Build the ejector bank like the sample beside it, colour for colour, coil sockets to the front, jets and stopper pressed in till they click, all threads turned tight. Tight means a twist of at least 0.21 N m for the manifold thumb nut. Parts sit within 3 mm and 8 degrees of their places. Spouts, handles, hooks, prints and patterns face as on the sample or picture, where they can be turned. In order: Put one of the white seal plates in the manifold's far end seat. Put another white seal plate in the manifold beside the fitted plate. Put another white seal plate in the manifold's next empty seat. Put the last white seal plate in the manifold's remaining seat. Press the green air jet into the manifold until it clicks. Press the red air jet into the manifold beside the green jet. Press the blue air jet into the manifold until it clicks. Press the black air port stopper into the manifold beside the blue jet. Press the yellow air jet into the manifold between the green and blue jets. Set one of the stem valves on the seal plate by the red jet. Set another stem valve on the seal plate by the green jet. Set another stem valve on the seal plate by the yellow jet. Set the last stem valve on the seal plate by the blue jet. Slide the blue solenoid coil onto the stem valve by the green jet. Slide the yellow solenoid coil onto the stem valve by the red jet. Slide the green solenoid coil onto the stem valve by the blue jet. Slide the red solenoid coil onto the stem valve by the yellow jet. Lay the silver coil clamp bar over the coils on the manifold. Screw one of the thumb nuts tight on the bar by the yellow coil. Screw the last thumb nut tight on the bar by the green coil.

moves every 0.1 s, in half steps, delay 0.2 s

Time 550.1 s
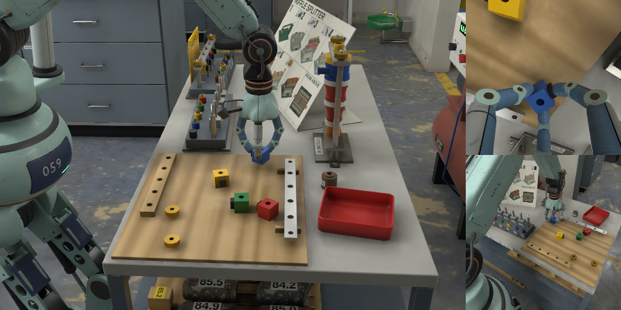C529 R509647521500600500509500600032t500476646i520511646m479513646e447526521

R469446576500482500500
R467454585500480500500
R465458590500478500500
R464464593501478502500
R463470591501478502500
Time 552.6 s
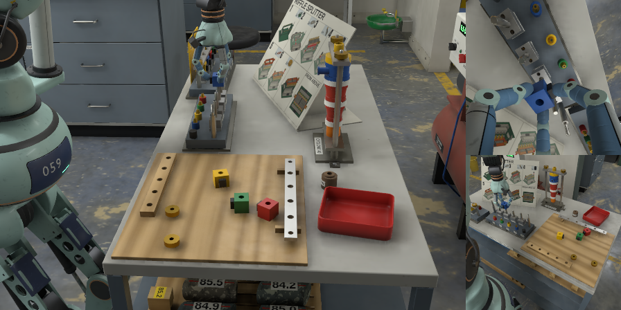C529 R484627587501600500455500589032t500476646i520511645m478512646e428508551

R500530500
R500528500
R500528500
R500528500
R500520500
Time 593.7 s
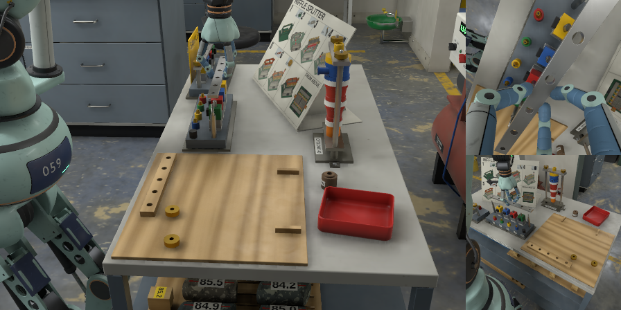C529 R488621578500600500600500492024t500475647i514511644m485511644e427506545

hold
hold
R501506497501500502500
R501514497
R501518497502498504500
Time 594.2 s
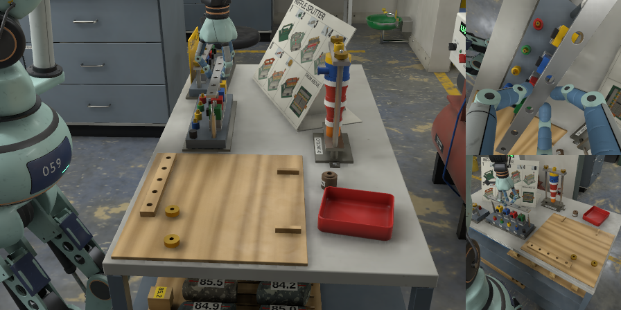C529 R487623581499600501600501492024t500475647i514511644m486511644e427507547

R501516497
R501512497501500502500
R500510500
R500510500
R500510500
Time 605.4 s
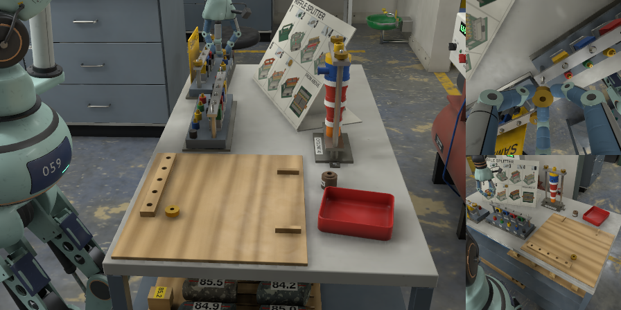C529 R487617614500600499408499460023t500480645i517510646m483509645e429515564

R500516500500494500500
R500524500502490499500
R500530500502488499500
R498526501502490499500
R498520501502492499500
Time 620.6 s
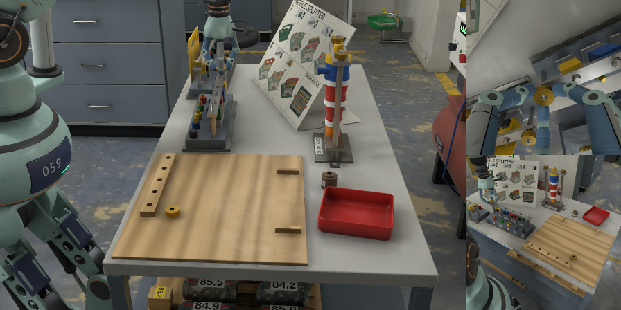C529 R487630614500600500414500449027t500478646i519511646m482510646e432520566

R500500500500544500500t500506498i489494495m509496496
R500500500500582500500t500508497i487493494m511494495
R500500500500600500500t500509496i486493493m512494494
R500500500499606498500t500510495i484492492m513493493
R500500500497606499500t500512495i482491491m515492492
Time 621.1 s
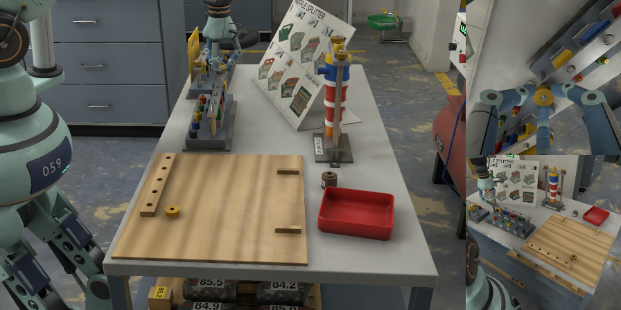C529 R487630614500600500401500488023t500480646i518510646m484509645e432520566

R500500500498604501500t500513494i480490489m517491490
R500500500500604500500m518491490
R500500500500604500500
R498498501500606500500
R498500501500606500500
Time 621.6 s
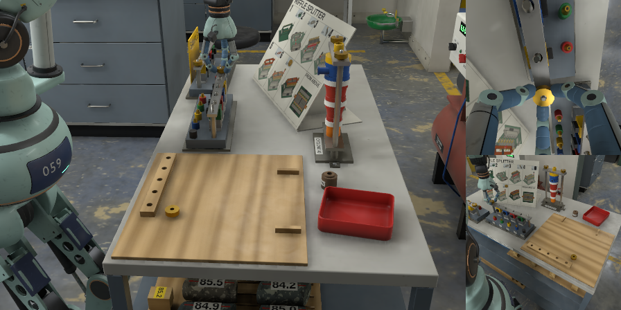C529 R488630614500600500434500575023t500480645i517509646m484508645e432520567

R498500501500604500500
R498498501498604501500
R498500501498606501500
R498500501499606498500
R498498501499606498500
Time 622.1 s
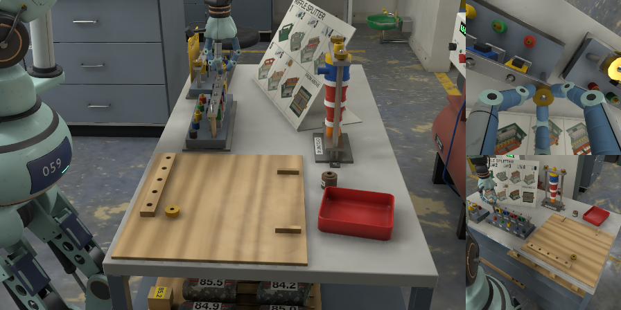C529 R488630614500600500526500597023t500480645i517509646m483508645e432521566

R496500502500604500500
R497500504500604500500
R499500503500606500500i482489489m519493490
R499500503500606500500
R499500503500606500500
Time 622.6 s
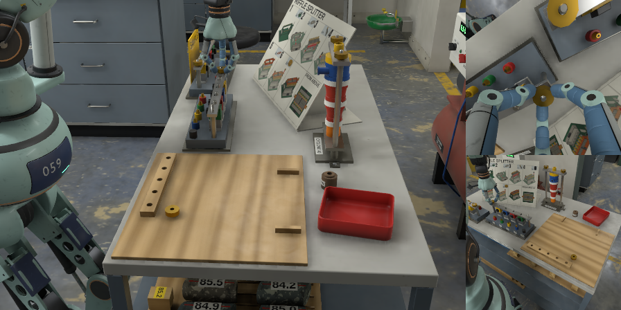C529 R487630614500600500595500533023t500480645i517510645m483508645e432520566

R499500503500604500500
R499500503500604500500
R500500504499606498500
R500500504499606498500
R500500504500606500500
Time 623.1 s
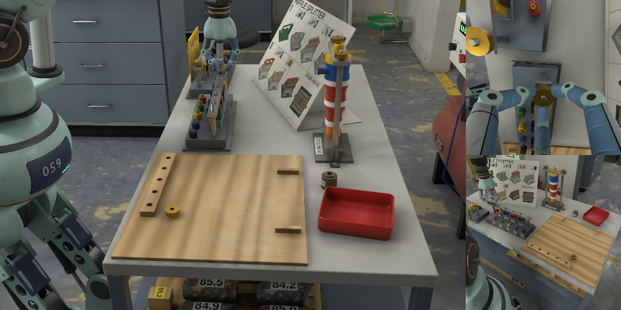C529 R487630614500600500580500440022t500480645i517509645m484509645e432520566

R502500504500604500500
R501500502500606500500
R501500502500606500500t500510496i485491492m514494493
R501500502500606500500t500503499i494497498m505498498
R501500502497598499500t500499500i500501500m499500500
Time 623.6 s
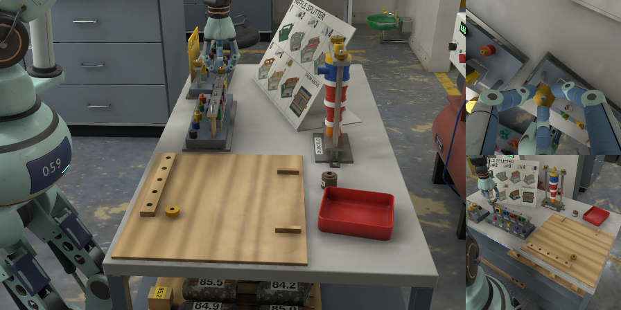C529 R487630614500600500495500400023t500481645i518510646m484509645e432520566

R501500502497560499500t500497500i502502500m497501500
R501500502500524500500t500497500i502502500m497501500
R500500500
hold
Rt500499500i501501500m498501500
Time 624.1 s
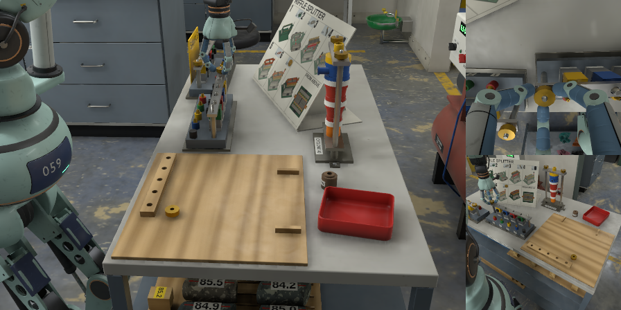C529 R487630615500600500441500419029t500477646i520512646m481511645e432521567

Rt500498500i502501500m498502500
R500500500500476500500t500497501m498502501
R500500500500434500500m498502501
R500500500500406500500
R500500500500398500500
R500500500501396502500
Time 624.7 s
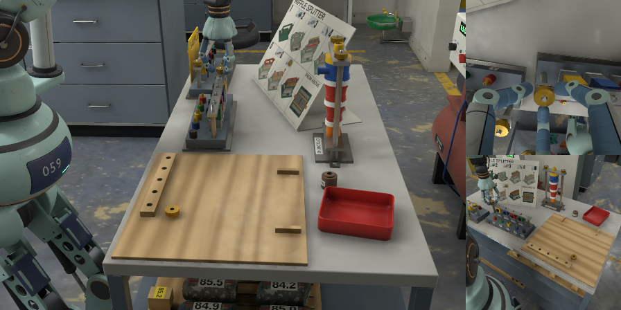C529 R487630614500600500461500408035t500474646i522513646m478513646e432520567

R500500500501394502500
R500500500503394501500
R500500500502394499500
R500500500500396500500
R500500500500394500500
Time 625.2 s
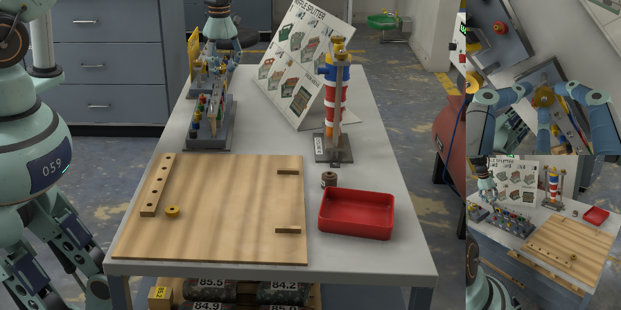C529 R487630615500600500554500416036t500474647i522513646m478513646e432521567

R500500500501396502500
R500500500501396502500
R500500500500396500500
R500500500502394499500
R500500500503394501500
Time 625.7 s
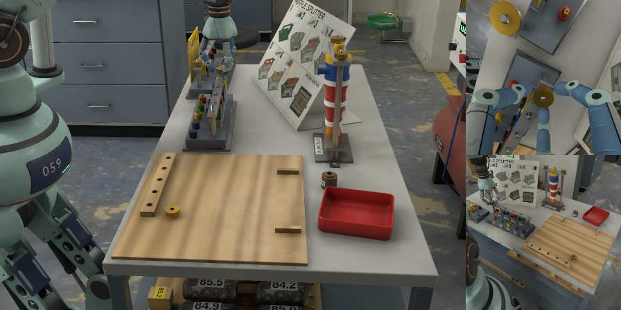C529 R487630614500600500600500497036t500474647i522513646m478513646e432521567

R502500499501396502500
R500500500500394500500
R500500500500394500500
R500500500500394500500
R500502500500394500500
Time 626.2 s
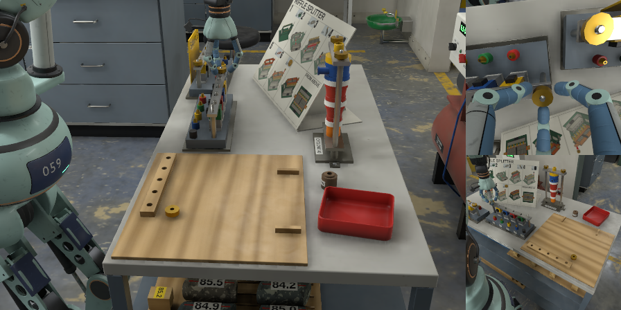C529 R487630614500600500558500581036t500474647i522513646m478513646e432520566

R500500500500396500500
R500500500501396502500
R500500500503394501500
R500500500502394499500
R500500500500394500500
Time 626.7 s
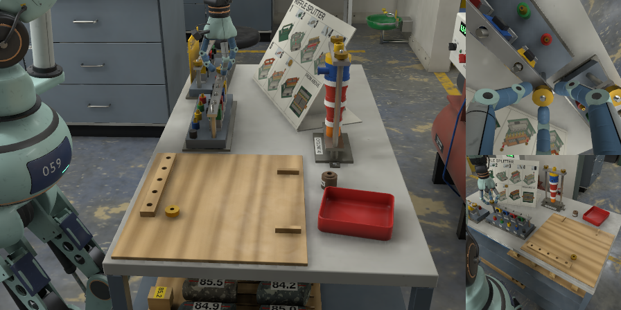C529 R487630614500600500465500594036t500474647i522513646m478513646e432521567

R500500500500394500500
R500500500500396500500
R500500500502396499500
R500500500503396501500t500511500i491495500m509494500
R500500500501394502500t500504499i496497499m505497499
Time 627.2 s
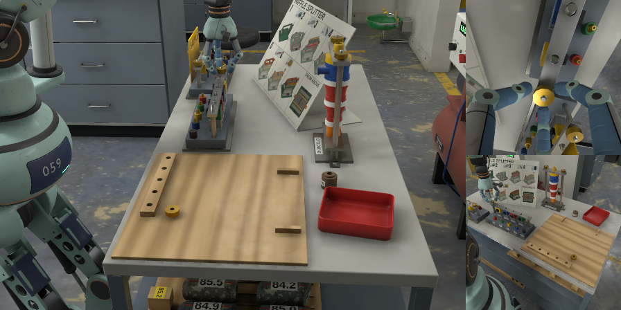C529 R487630614500600500403500523036t500474647i522513646m478513646e432521567

R500500500500420500500t500504500i497498500m503498500
R500500500500462500500t500503499i498498499m503499499
R500500500500490500500t500510497i489493495m511494495
Rt500514495i484490492m517491492
hold
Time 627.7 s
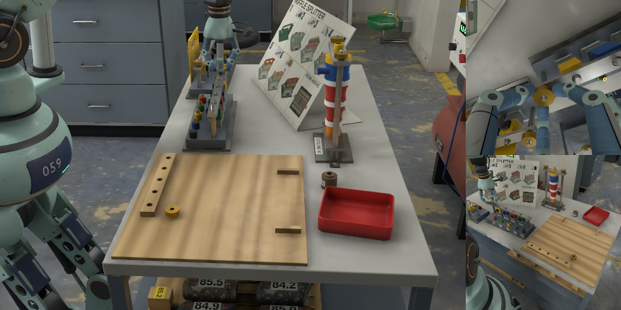C529 R487630614500600500413500450027t500479647i519512647m481510647e432521567

R500500500500524500500t500512494i485490492m515491492
R500500500500564500500t500512494i484489492m515490492
R500500500499594498500i483490491m515490491
R500500500499604498500t500514493i482489490m516489490
R500500500500604500500t500516492i480488489m518488489
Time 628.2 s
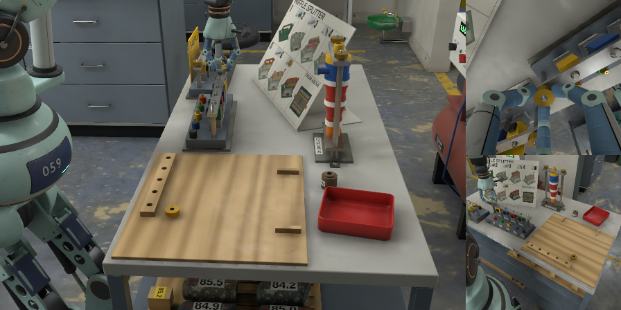C529 R487630614500600500405500470023t500481646i518511646m484510646e432521567

R500500500498604501500t500517491i479488487m519488488
R500500500498606501500i479488488
R498500501500606500500
R498498501500604500500m519487489
R498498501500604500500
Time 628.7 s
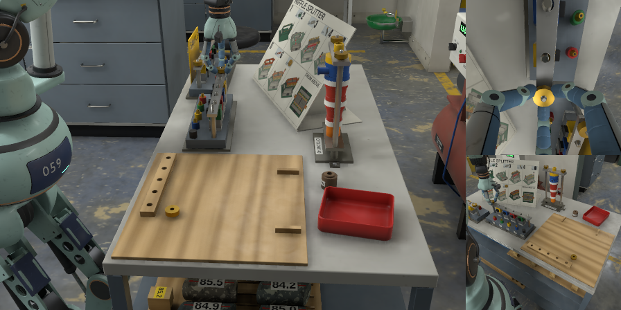C529 R488630614500600500421500562022t500481646i517511646m484510646e432521567

R498500501500604500500
R498500501500606500500
R498500501498604501500
R498500501498606501500
R498500501500606500500
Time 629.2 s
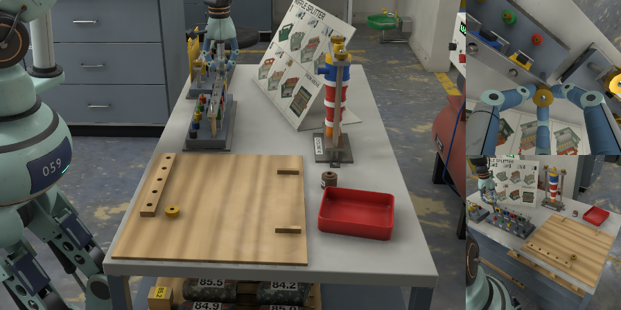C529 R487631614500600500506500600022t500480646i516510646m483509646e432520566

R498500501500604500500i482487488
R498500501500604500500
R498500501498604501500
R498500501498606501500
R499500503500604500500
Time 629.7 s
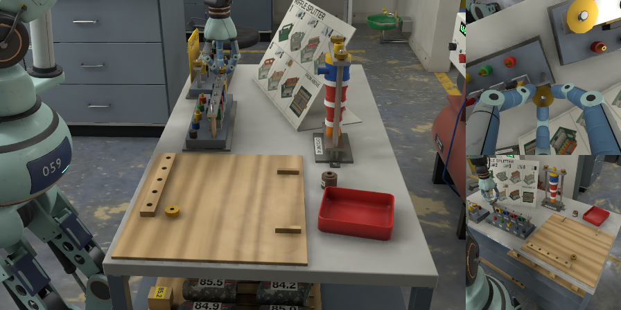C529 R488631614500600500586500550022t500481646i516511646m483509646e432521566

R499500503499606498500
R499500503499606498500
R499500503500604500500
R499500503500606500500i483486489m520488488
R499500503500604500500
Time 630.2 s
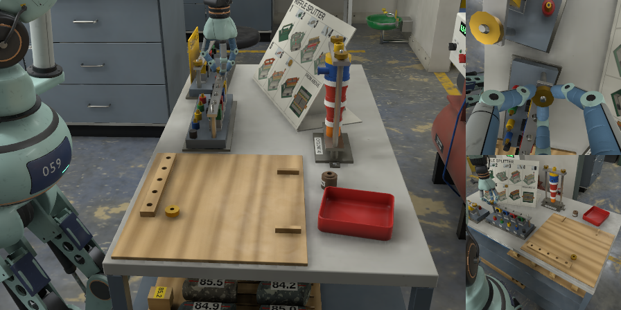C529 R487631614500600500590500457022t500481646i516511646m483509646e432521567

R499500503499604498500
R499500503499606498500
R499500503500606500500
R501500502500604500500t500509496i490493495m510493495
R501500502500606500500t500499500i499500500m500499500
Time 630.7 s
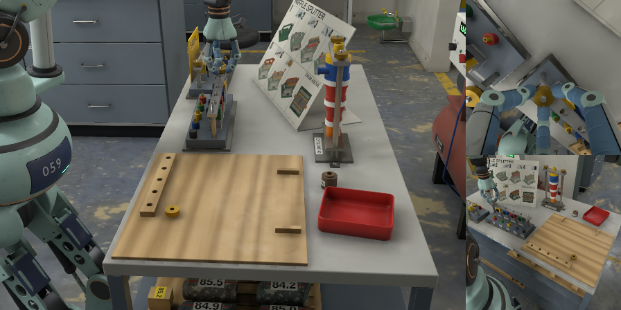C529 R487631614500600500514500401022t500481646i517510646m484510646e432521567

R501500502499582498500t500498500i501501500m498501500
R501500502499540498500t500496500i503502500m496502500
Rt500496500m496501500
Ri502502500m497501500
Rt500498500m498501500
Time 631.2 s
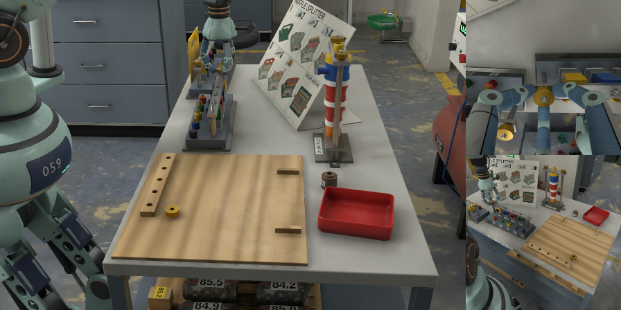C529 R487631614500600500442500419028t500479646i519512646m481511646e432521567

R500500500501476502500t500498500i502501500
R500500500501434502500i502500500m499501500
R500500500500406500500m499501500
R500500500500396500500
R500500500500394500500
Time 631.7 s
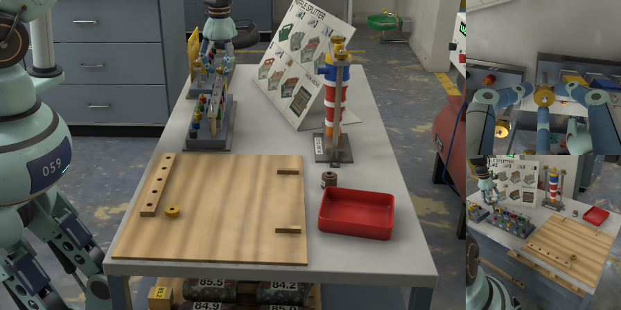C529 R487631614500600500461500408035t500474646i522513646m478513646e432521567

R500500500503396501500
R500500500503396501500
R500500500500396500500
R500500500500394500500
R500500500501394502500
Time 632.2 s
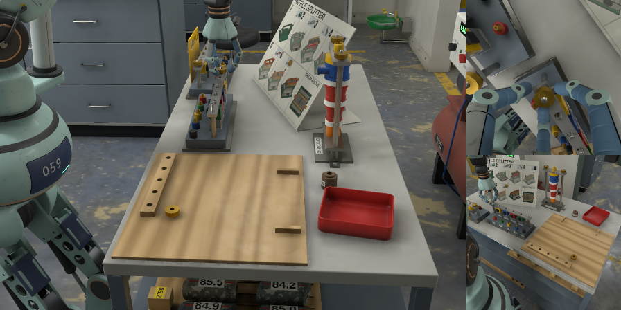C529 R487631614500600500554500416036t500474646i523513646m477513646e432521567

R502500499501394502500
R500500500500394500500
R500500500502396499500
R500500500503396501500
R500500500501396502500
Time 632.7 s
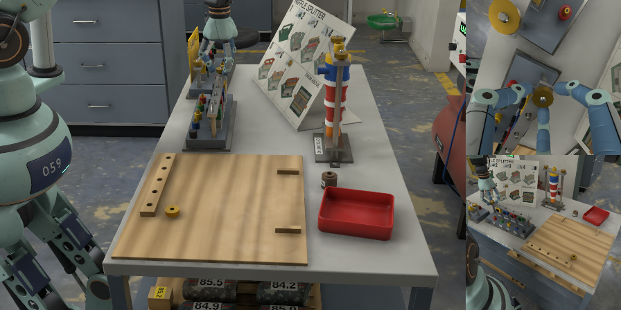C529 R487631614500600500600500498036t500474646i523513646m477513646e432521567

R500500500500394500500
R500500500500394500500
R500500500500394500500
R500500500500396500500
R500500500500396500500
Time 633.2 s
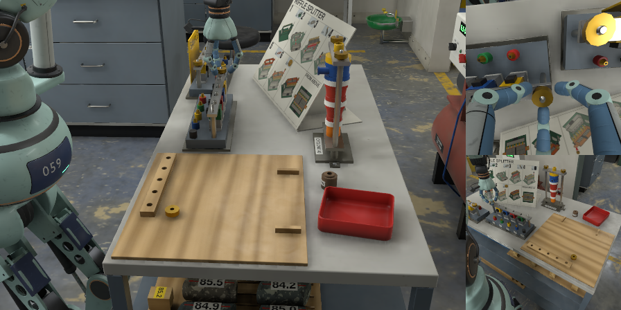C529 R487631614500600500557500582036t500474646i523513646m477513646e432521567

R500500500501396502500
R500500500501396502500
R500500500502396499500
R500500500502394499500
R500500500500394500500
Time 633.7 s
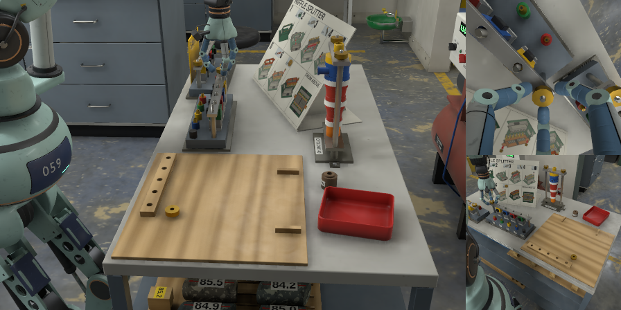C529 R487631614499600500465500594036t500474646i523513646m477513646e433521567

R500500500500394500500
R500500500501396502500
R500500500501396502500
R500500500502396499500t500511500i491495500m509494500
R500500500502396499500t500505498i493496497m507496497
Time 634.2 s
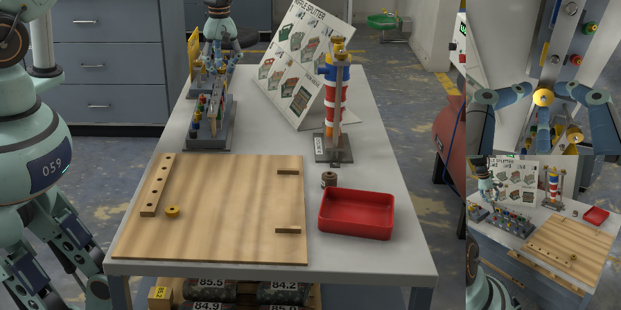C529 R487631614500600500403500523036t500474646i523513646m477513646e432521567

R500500500500418500500t500503500i497498500m503498500
R500500500500458500500t500502500i497497499m503498499
Rt500513495i486489493m515492493
Rt500521490i474483484m525486485
Rt500518491i478485486m522488487
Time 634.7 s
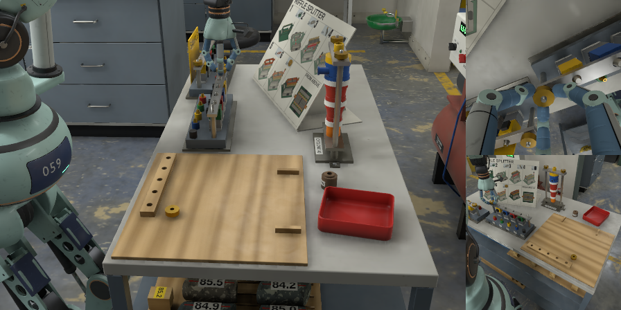C529 R487631614500600500414500449027t500479646i519512647m482510646e432521567

R500500500500524500500m520488488
R500500500500568500500i479486487
R500500500500596500500
R500500500498606501500t500518491i477486486m520486487
R500500500498608501500t500521489i474485483m523485484
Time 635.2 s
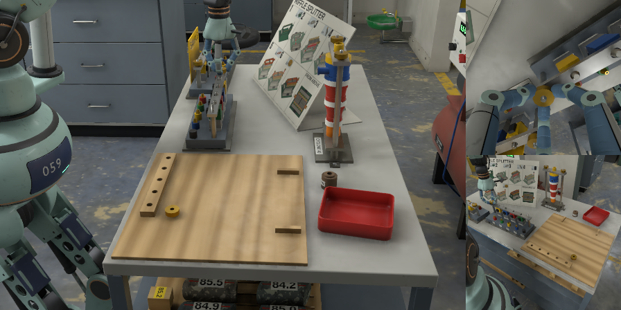C529 R487631614500600500405500470022t500481646i517511646m485510646e432521567

R500500500499608498500t500523487i472483480m526483481
R500500500499608498500t500524486i471482479m527483480
R500500500500608500500
R500500500500608500500
R498500501498608501500
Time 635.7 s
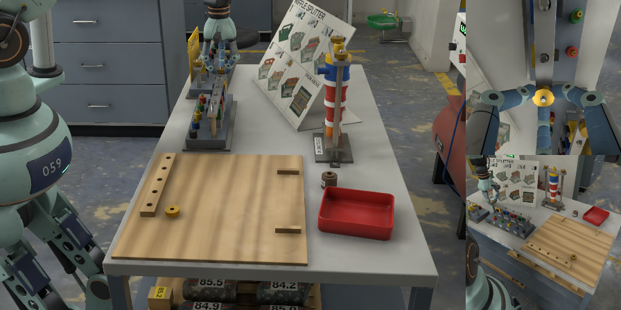C529 R487631614501600500423500564022t500481646i516511646m485509645e432521567

R498500501498608501500
R498500501500608500500
R498498501500608500500
R498500501500608500500
R498500501500608500500m526482480
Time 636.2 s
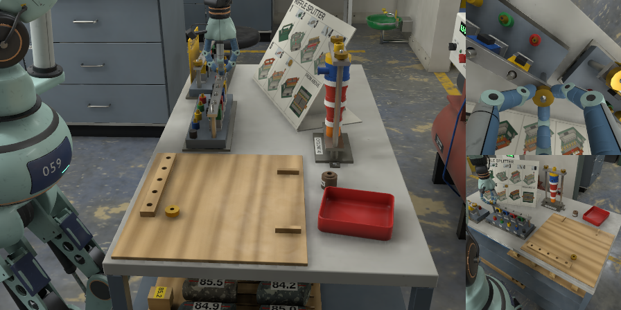C529 R488631614500600500512500599022t500481646i516511646m485510645e432521567

R498498501500608500500
R499500503500608500500
R497500504498608501500
R497500504498610501500
R499500503499608498500
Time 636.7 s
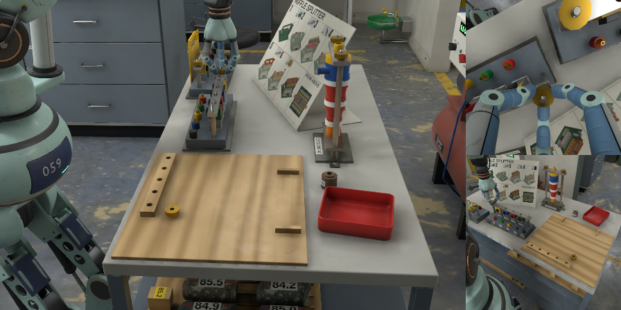C529 R488631614500600500590500543022t500481646i516511646m484509645e433521566

R499498503499608498500
R499500503500608500500
R499500503500608500500
R499500503499608498500
R499500503499608498500
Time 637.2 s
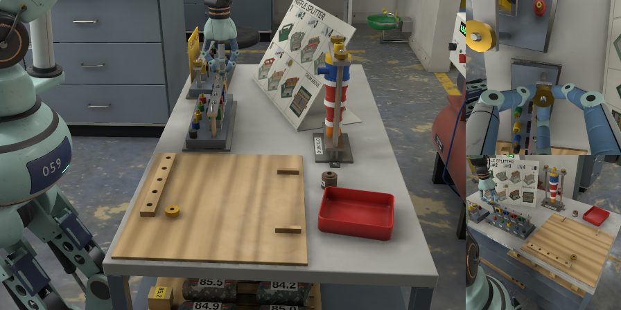C529 R487631614500600500584500446022t500481646i516511646m484509645e433521567

R499500503500608500500
R500500504500584500500
R502500504500542500500i470485480m524478481
hold
R501498502i469487480m522475481
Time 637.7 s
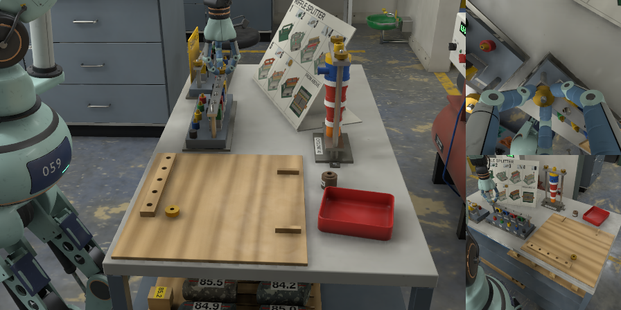C529 R487631614500600500507500400022t500481645i518508646m487513645e433521567

hold
R501500502500516500500i468488479m521474481
R501500502500542500500
R501498502500544500500
R501498502500524500500i468489479m521473480
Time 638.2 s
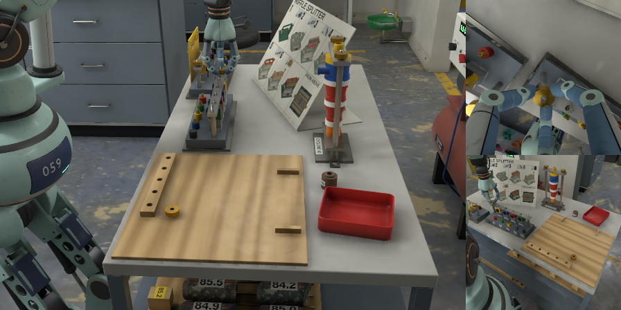C529 R487631614500600500498500400022t500481645i518508646m487512645e433521567

hold
hold
R501500502499518498500t501524487i467490479m520472480
R501500502499532498500
R501498502500524500500
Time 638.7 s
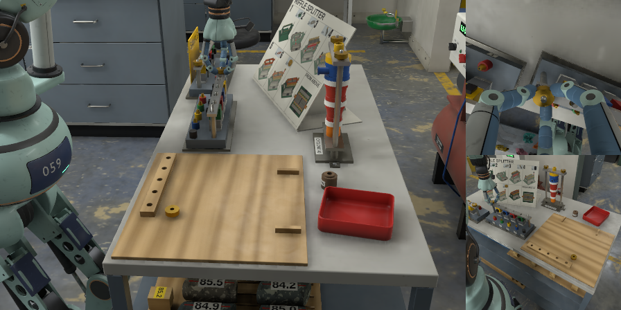C529 R487631614499600500478500402022t500481645i518508646m487512645e433521567

Rt501524487i468490480m519471480
hold
Rt501524487i468490480m519470480
Rt501519491i475492486m518477485
Rt500507497i491497496m506493496
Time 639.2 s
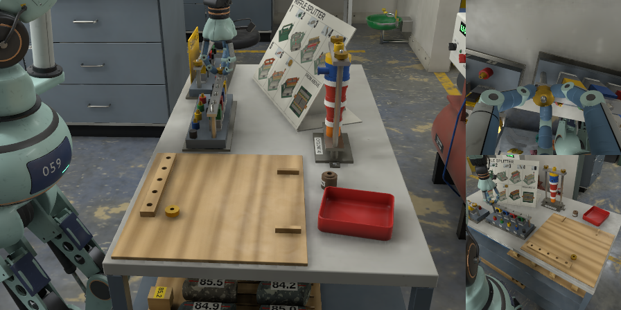C529 R487631614500600500465500406022t500481646i516510646m487512645e432521567

Rt500499500i501500500m499501500
Rt500497500i503501500m497501500
R501500502500502500500t500495500i503502500m496501500
hold
Rt500498500m498500500
hold
